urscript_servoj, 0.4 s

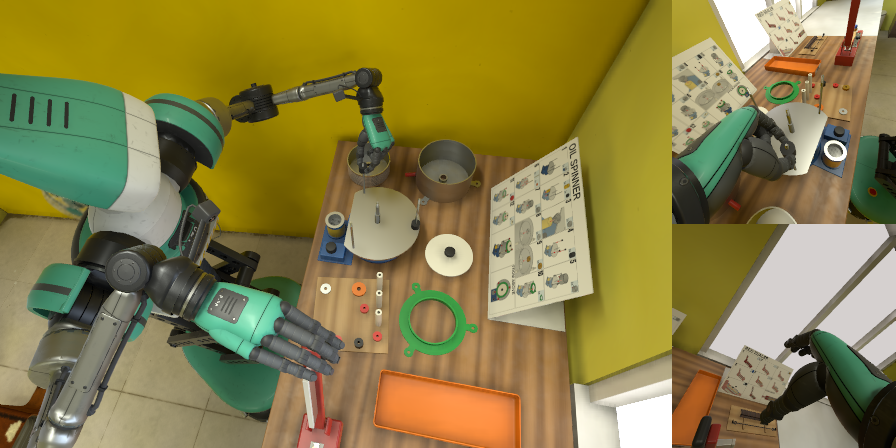R joints 133 63 -80 123 -113 93 -116, 452 -219 571, 49 -9 -87, 85 -15 50, 96, tips 15 -12 123, 21 106 124, 4 106 125, -13 107 122, -28 104 102. L joints 19 56 6 95 98 -94 -24, 423 342 218, -29 -31 -90, -73 68 0, 8, tips 15 -31 124, 15 -63 125, 7 -45 63, -10 -42 56, -22 -42 51. Torso joints 289. Base. Camera 574 -343 1129, -18 47 -86, 97 22 -8
servoj([2.3262, 1.1022, -1.3922, 2.1539, -1.9758, 1.6147, -2.0260]) # right
rq_move(0) # right
set_thumb([0.015, -0.012, 0.123]) # right
set_index([0.021, 0.106, 0.124]) # right
set_middle([0.004, 0.106, 0.125]) # right
set_ring([-0.013, 0.107, 0.122]) # right
set_little([-0.028, 0.104, 0.102]) # right
servoj([0.3354, 0.9735, 0.0985, 1.6534, 1.7020, -1.6400, -0.4159]) # left
rq_move(235) # left
set_thumb([0.015, -0.031, 0.124]) # left
set_index([0.015, -0.063, 0.125]) # left
set_middle([0.007, -0.045, 0.063]) # left
set_ring([-0.010, -0.042, 0.056]) # left
set_little([-0.022, -0.042, 0.051]) # left
set_torso([0.289])
set_base([0.000, 0.000, 0.0000])

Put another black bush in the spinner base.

servoj([0.2612, 0.9273, 0.0835, 1.6163, 1.6521, -1.5761, -0.5070]) # left
rq_move(255) # left
set_thumb([0.017, -0.047, 0.119]) # left
set_index([0.018, -0.048, 0.120]) # left
set_middle([0.007, -0.045, 0.064]) # left
set_ring([-0.011, -0.041, 0.057]) # left
set_little([-0.021, -0.042, 0.051]) # left
set_base([0.000, 0.000, 0.0001])
